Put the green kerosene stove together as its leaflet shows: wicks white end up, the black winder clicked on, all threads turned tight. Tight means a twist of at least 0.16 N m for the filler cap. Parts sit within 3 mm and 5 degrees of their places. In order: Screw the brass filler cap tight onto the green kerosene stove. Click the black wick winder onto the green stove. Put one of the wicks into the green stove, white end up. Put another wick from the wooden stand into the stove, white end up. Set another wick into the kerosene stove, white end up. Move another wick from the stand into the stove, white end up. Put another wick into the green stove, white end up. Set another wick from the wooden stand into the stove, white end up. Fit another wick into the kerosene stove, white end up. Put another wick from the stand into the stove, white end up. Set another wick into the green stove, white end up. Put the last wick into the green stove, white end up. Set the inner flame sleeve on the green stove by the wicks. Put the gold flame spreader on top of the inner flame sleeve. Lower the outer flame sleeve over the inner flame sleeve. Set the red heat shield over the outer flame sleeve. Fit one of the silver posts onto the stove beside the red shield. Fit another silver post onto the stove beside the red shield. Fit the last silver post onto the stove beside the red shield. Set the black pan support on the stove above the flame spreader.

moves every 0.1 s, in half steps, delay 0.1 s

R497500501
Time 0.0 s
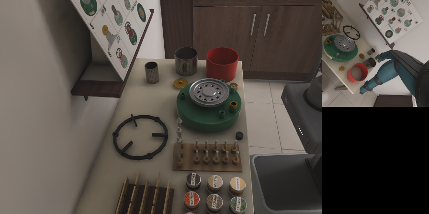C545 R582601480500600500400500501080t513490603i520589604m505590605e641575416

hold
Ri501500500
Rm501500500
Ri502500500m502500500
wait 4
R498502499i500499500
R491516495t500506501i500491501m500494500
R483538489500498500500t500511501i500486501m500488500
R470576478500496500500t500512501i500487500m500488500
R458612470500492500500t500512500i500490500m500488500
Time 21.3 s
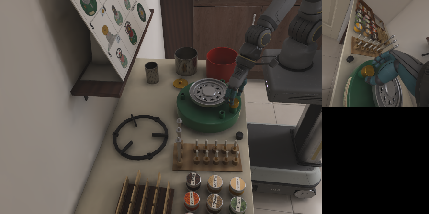C545 R550662418501600502432502427039t513513604i520565605m505566606e620575479

R499498497497402501500
R498498499498386499500
R498498499498372499500
R497498501498364499500
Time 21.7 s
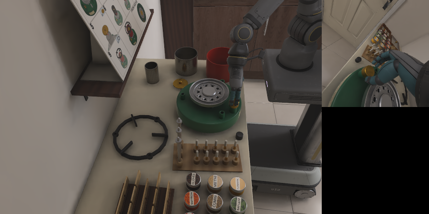C545 R550662418500600502478501402039t513513604i520565605m505566606e612577478

R497500501498362499500
R497500503498362499500
R499500504500364500500
R499500504500364500500e427572448
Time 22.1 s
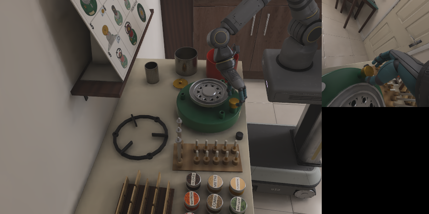C545 R550662417499600500554501416039t513513604i520565605m505566606e596585474

R499500502503366499500
R500500500503370499500
R500504500502384501500
R502510501500402500500
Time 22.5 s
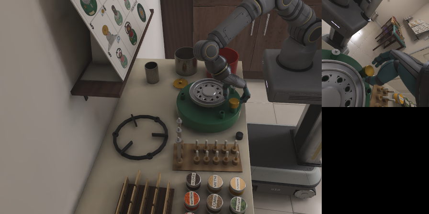C545 R550662417499600500597500477039t513513604i520565605m505566606e585596465

R502514501502428501500
R502516501502454501500
R499512502502476501500
R499508502
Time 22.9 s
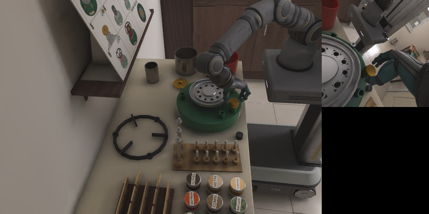C545 R550664417500600500597500524039t513513604i520565605m505566606e583603459

R499502502500496500500
hold
hold
Rt500501500i500499500m501499499
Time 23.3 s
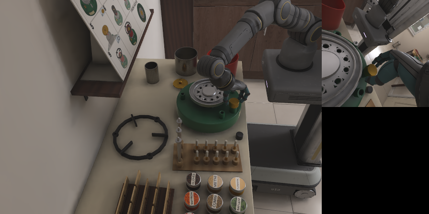C545 R550665417500600500596500529039t513513604i520565605m505566606e583604458

R501500503t500507500i500494500m501493499
R501502503t500508500i500492500m500491500
Rt500505500i500498500m500498500
R499502502500502500500t501507499i499497499m500498499
R497502501500518500500t501512497i499495498m500496498
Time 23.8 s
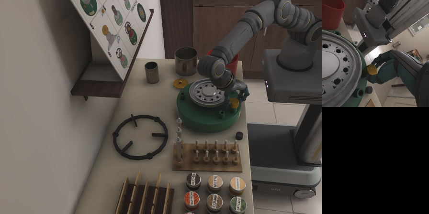C545 R550665417500600500596500529030t513518604i520561606m505561606e583603458

R499500502500536500500m500495498
R499500504500560500500t501513497i499491498m500492498
R499500504500576500500
R499500504500590500500
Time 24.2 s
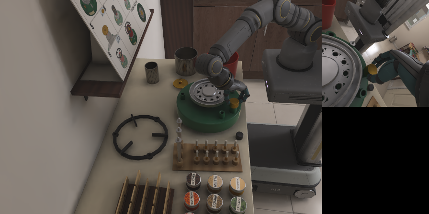C545 R550665417500600500599500513028t512520604i520561605m506560605e582602460

R499500504498596499500i499492499e525450541
R499500502498600499500
R499500502498602499500
R499500502500604500500
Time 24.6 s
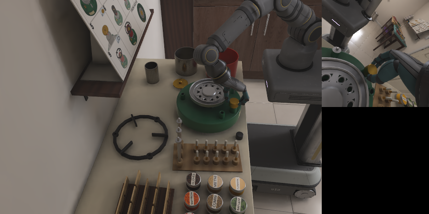C545 R550665417500600500592500462027t512520604i520560605m506560605e586595467

R499500504500604500500t502511498i499494499m499495499
R499500504500602500500t502510498m499496499
R499500504500602500500t502509498i499495499
R499500502500602500500t502510498
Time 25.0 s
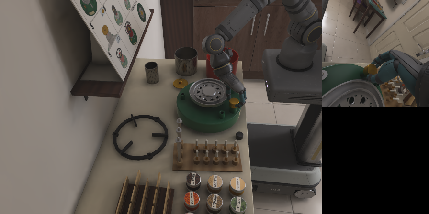C545 R550666417500600501555501416028t512519604i520560605m505560605e594586473

R501500503499602502500
R501500503499602502500t502512498i499494499m500495499
R501500503499600502500t502513497
R501500503500600500500t502514496i499493498m500494498
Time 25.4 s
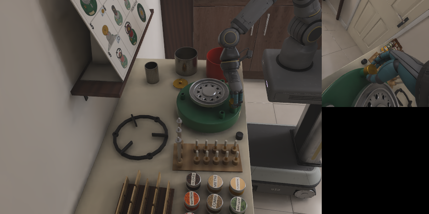C545 R550666418500600501499501400028t513519604i520560605m505559605e606579477

R501500503500598500500
R499500502500588500500
R500500500500576500500t502513497i499492499
R500500500500564500500
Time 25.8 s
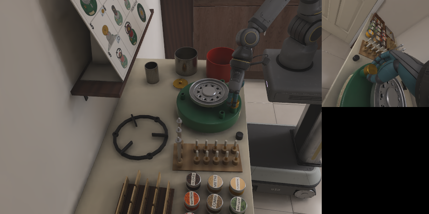C545 R550666418501600501445501416027t513520604i520561605m505560605e616576478

R500500500500560500500
R500500500500560500500e524500481
R500500500500560500500
R500500500500566500500
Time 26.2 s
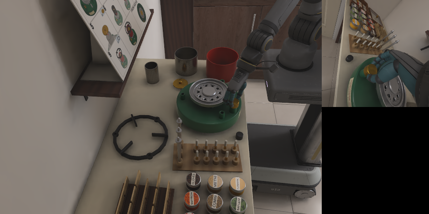C545 R550666418501600501419501441027t512520604i521560605m505560605e620575477

R500500500501580503500
R498500499501592503500e513510447
R498500499501600503500
R498500499501602503500
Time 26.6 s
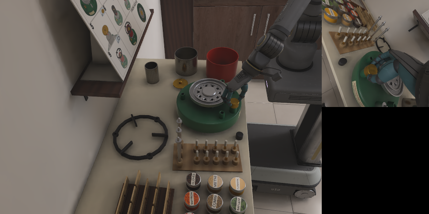C545 R551666418502600500402501479027t512520604i521560605m505560605e622576472

R498500499502604501500
R498500499502604501500
R498500499503604499500
R498500499503602499500t504514497
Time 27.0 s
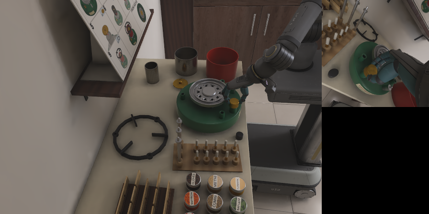C545 R550666417500600499407501536027t511520604i520560605m505560605e623580460

R498500499501602498500
R498500499500602500500
R498500499500604500500
R497500501501604498500
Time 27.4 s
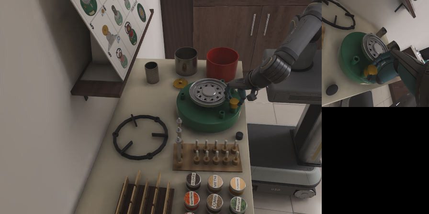C545 R550666417500600499442501582027t511520604i520560605m505560605e620587447

R497502501501604498500
R497502501501602498500
R497502501501602498500t505514496i498493498
R497500501499600497500
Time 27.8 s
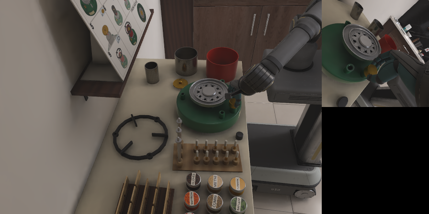C545 R550666417499600500498500600027t511520604i520560605m505560605e612597439

R497500501499594497500
R497500501499584497500
R497500501499568497500
R499500502499550497500
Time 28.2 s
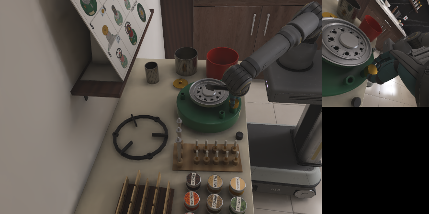C545 R550666417499600500550501587027t513520604i520561605m505560605e603605438

R499500502499530497500
hold
hold
hold
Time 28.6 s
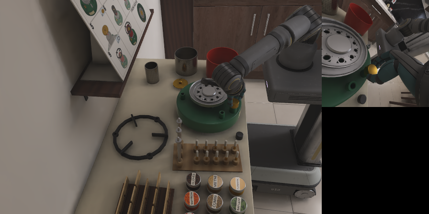C545 R550666417499600500568500573027t513520604i520561605m505560605e599607438

Rt502512498m500494499
R499496502500498500500t501505499i500497499m500497499
R499488502500492500500t500499500i500501500m500501500
R499480502500482500500
R499476502498462499500t500499500i500502500m500502500
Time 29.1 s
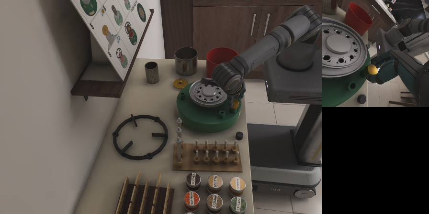C545 R550666417500600500568500574029t513519604i520562605m505561605e599607438

R499480502498442499500t500498500i500502500m500502500
R499490502500414500500t500495500i500503500m500503500
R502494501500394500500m500503500e570454500
R502496501502376501500
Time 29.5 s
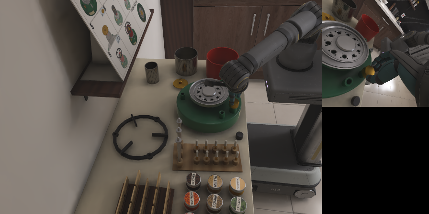C545 R550662417500600499544501590034t513517604i520564605m505563605e604603438

R501496503502370501500
R501498503502366501500t500499500
R501500503500366500500
R501500503500364500500
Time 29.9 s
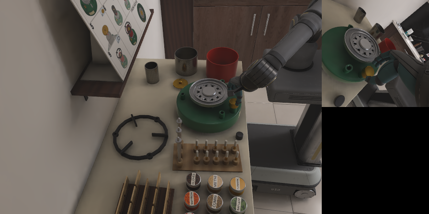C545 R550662417500600500474500597038t513514604i520565605m505565605e616593442

R501500503499364502500
R501500503499364502500
R504500501500366500500
R501500503498366499500
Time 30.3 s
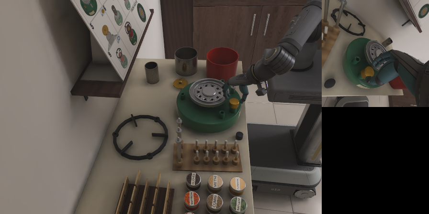C545 R550662417500600500414500551039t513514604i520565605m505565605e623581457

R501498503498370499500
R501498504498388499500
R501498504498412499500
R499498504499428502500
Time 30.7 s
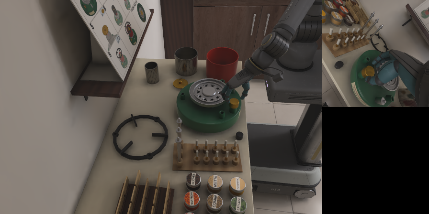C545 R551662417501600501402501478039t513514604i520565605m505565605e623575473

R497498503499436502500
R497498503499438502500
R496498505500438500500
R497498503500436500500
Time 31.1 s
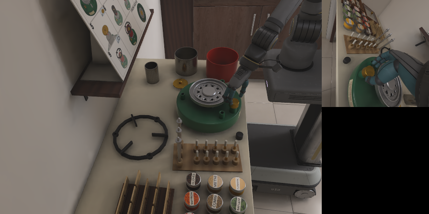C545 R551662418501600501418501443039t513514604i520565605m505565605e622575477

R497498501500436500500
R498498499498424499500
R498498499498402499500
R496498499498382499500
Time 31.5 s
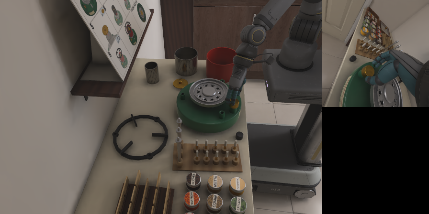C545 R551662418500600502444502417039t513514604i520565605m505565605e619575477

R496498499497368501500e427532448
R498498499498364499500
R499498502498364499500
R499500504499364497500
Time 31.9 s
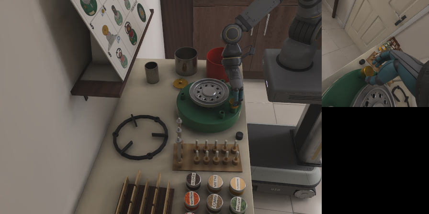C545 R550662417499600501511501401039t513514604i520565605m505565605e609579470

R499500504501366498500
R499502504501368498500e432570447
R499500502500372500500
R500504500501384498500
